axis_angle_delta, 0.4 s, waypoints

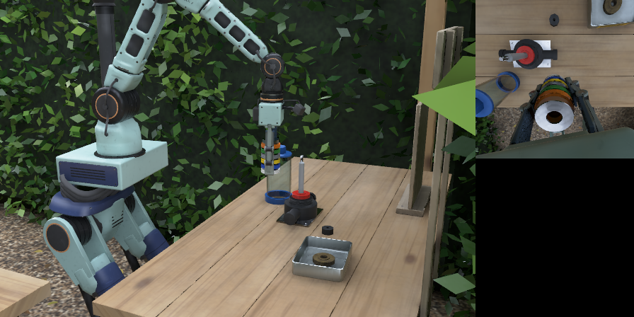R 464 101 940, -1 0 -100, 18 -98 0, 51. Base. Camera 877 -1241 1344, -34 90 -26, 93 35 -1

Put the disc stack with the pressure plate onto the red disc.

position: 4.6 5.5 5.6; gripper: 4.2
base: 0.0 0.0 0.0
